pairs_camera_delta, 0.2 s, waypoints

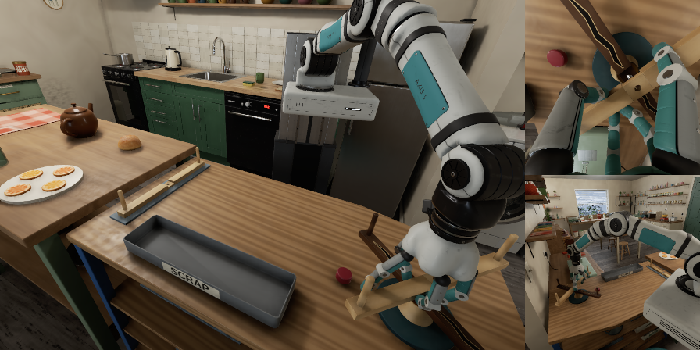R 287 209 447, 1 84 54, 28 51 -81, 25, tips 0 -22 145, 89 -29 145, 9 17 144, -9 17 144, -89 -29 145. Camera 510, 4 -85 -52

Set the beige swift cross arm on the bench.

position x=+1 y=-27 z=+7 rotation rx=+0.0 ry=+0.1 rz=-0.1 grip=-15 thumb thumb_x=+0 thumb_y=+27 thumb_z=-18 index index_x=+0 index_y=+0 index_z=+0 middle middle_x=-1 middle_y=-22 middle_z=-11 ring ring_x=+0 ring_y=-22 ring_z=-10 little little_x=-1 little_y=+0 little_z=+0
